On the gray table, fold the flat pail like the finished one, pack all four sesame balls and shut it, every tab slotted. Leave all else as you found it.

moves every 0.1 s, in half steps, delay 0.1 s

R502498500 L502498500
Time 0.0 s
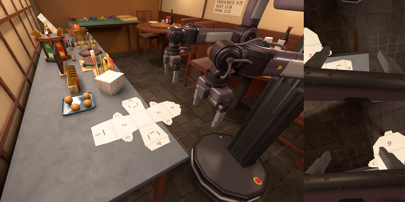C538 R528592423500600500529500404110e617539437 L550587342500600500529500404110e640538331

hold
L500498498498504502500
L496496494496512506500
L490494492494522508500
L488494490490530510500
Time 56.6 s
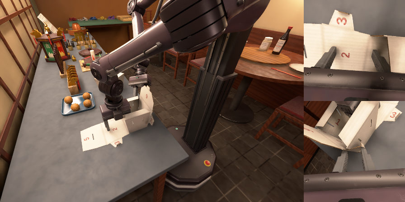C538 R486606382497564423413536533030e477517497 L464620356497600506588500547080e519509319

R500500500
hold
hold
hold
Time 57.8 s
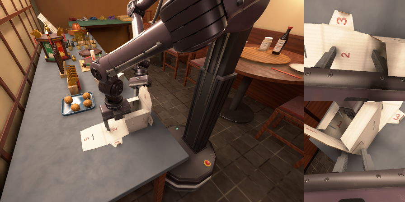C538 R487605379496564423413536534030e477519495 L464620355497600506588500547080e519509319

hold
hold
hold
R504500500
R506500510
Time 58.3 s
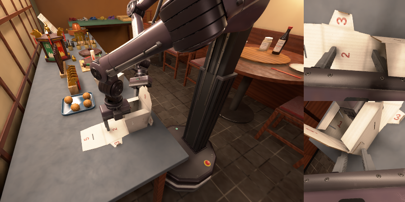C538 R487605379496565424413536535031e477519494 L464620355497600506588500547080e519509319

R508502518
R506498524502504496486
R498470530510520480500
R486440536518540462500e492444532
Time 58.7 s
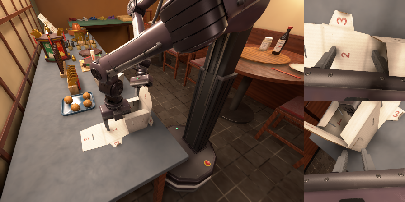C538 R488605382496565424414537535030e478518497 L464620355497600506588500547080e519509319

R482428534522550456500
R488432528522554456500
R494438518522556458500
R496444512522556460500
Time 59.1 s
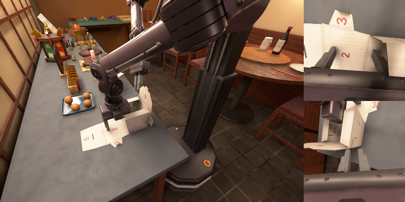C538 R485591389494577436446551567016e477506503 L464620355497600506588500547080e519509319

R500452504522556466500
R504460496520554470500
R508466488520554474500
R510472482520554476500
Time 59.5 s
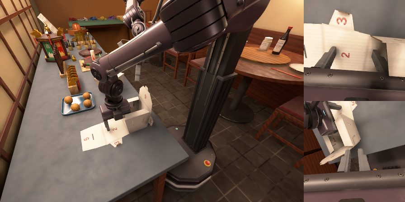C538 R484580391492587452493548588016e472506497 L464620355497600506588500547080e519509319

R512476478518554480500
R514482474516550484500e457524382
R518484468514548486500e451488376
R522486464516550486500e441438362
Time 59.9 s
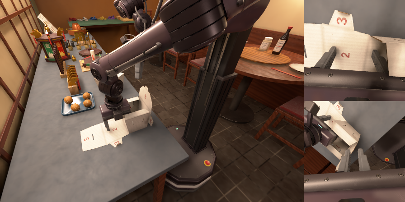C538 R487575387490594467535534587016e462513475 L464620355497600506588500547080e519509319

R524490456516554488500e451408346
R528494450518560488500e475410344
R534498440520566490500e501418340
R534500440518562494500e523440358
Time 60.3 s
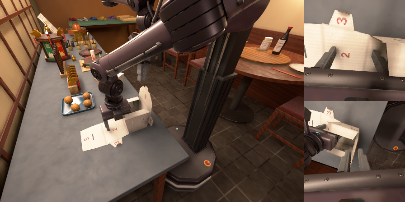C538 R492573377489598483570520568016e452497443 L464620355497600506588500547080e519509319

R524500462510538498500e520472420
Re506490478
R502498502
hold
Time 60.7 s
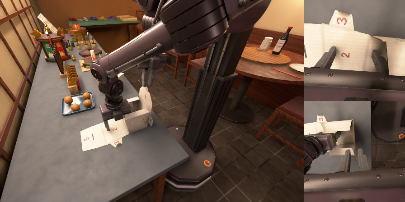C538 R497573369488599495588513546016e456489423 L464620355497600506588500547080e519509319

R500504500500500498500
R498518496e498496502
R496526496500500498500e500490498
R498516498500500498500e500490498
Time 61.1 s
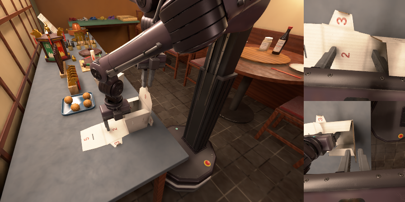C538 R496575369489599495588512546016e456488423 L464620355497600506588500547080e519509319

R500504500e500498502 Le498502506
hold
R500500502500500500484
hold
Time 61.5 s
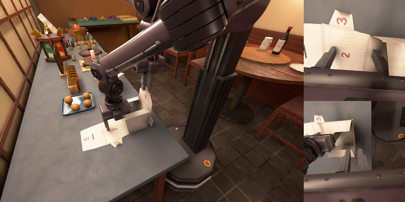C538 R496577368490599495588511546016e456487423 L464620355497600506588500547080e518508319

R500500500
hold
hold
hold
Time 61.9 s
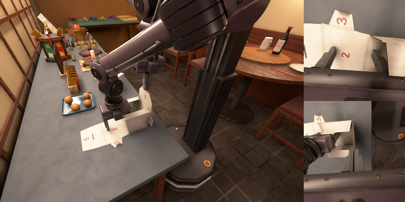C538 R496577368490599495588511546001e456488423 L464620355497600506588500547080e518508319

R502500502500500498500
R508502504506500488500e496488506
R512504506512500476500e496480506
R512504506514500472500e498480502
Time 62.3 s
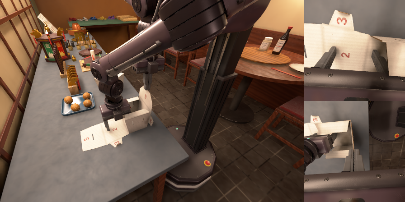C538 R497578369496600498589504546000e456486423 L464620355497600506588500547080e518508319

R514506506514500472500e498484500
R514506506514500474500e502484496
R512504506512500476500e500486494
R508502504506500486500e500492498
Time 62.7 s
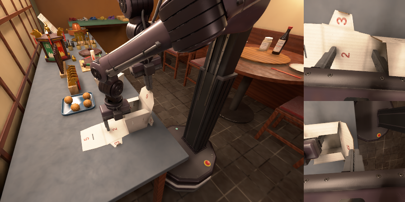C538 R499578370517598509587481545000e455482424 L464620355497600506588500547080e518508318

R502500500e500494498
R484496490498500502500e500492498
R472492486498500506512
R482496490
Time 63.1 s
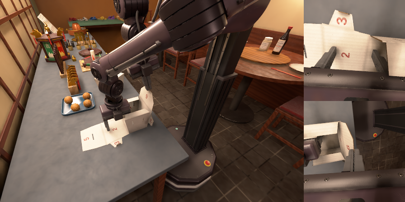C538 R498578369519598510587478545000e456480423 L464620355497600506588500547080e518508319

hold
hold
hold
hold
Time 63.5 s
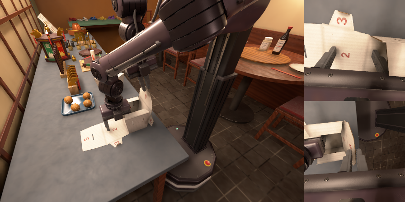C538 R496577368518598510587479545013e456479423 L464620355497600506588500547080e518508319

R500496500498500502500
R500484500494500512500
R502476502490500520500
R514484508490500520500
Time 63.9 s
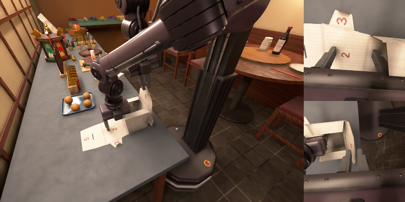C538 R496575368512599506588486546013e456478423 L464620355497600506588500547080e518508319

R520498512492500516500
R514510508
R502516502498500504500
R492514498496500508500
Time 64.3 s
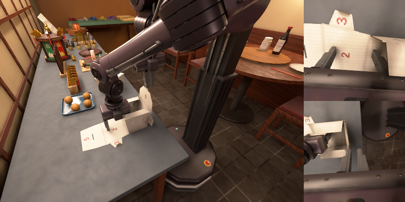C538 R499575370503600502589497546012e456477422 L464620355497600506588500547080e518508319

R490510496494500514500
R490508496492500516500
R490508496492500514500
R494510498496500508500
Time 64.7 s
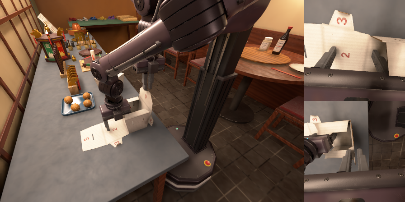C538 R497578369493600496589508546013e457477420 L464620355497600506588500547080e518508319

R500514500
R500520500
R500522500500500500488
R500514500
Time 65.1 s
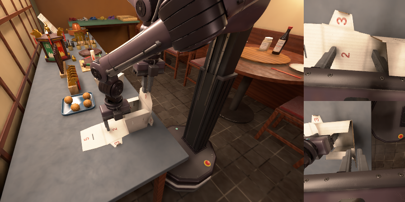C538 R496581368490599495588511546013e458479419 L464620355497600506588500547080e518508319

R500506500
R500504500
R500506500
R500508500
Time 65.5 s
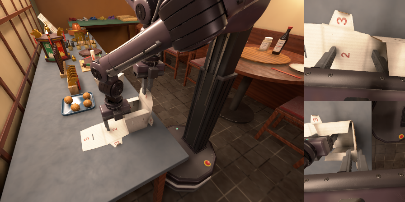C538 R496582368490599495588511546011e458480418 L464620355497600506588500547080e518508319

R500510500
R498510500
R498510500
R500506500
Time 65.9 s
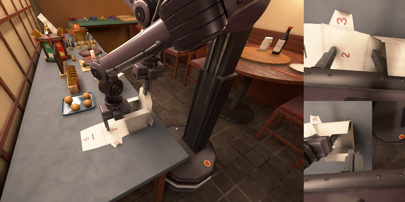C538 R496584368490599495588511546002e458481418 L464620355497600506588500547080e518508319

R502506502
hold
hold
R500500500500500500500
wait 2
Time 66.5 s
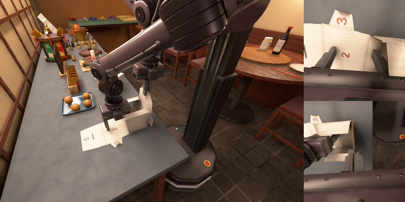C538 R496584368490599495588511546002e458481418 L464620355497600506588500547080e518508319

hold
R500500500500500500530
hold
hold
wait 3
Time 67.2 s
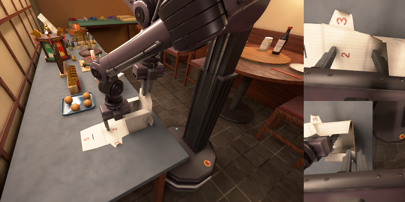C538 R495584368490599495588511546019e458481418 L464620355497600506588500547080e518508319

R502502502498500500500
R496520510488498496500
R490540518478496492488
R488544518478498492500
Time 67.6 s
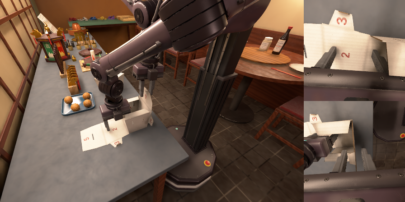C538 R495586369491599491588512546032e456482422 L464620355497600506588500547080e518508319

R492542514484498494500
R494540506490498496500
R496536500
R498522498
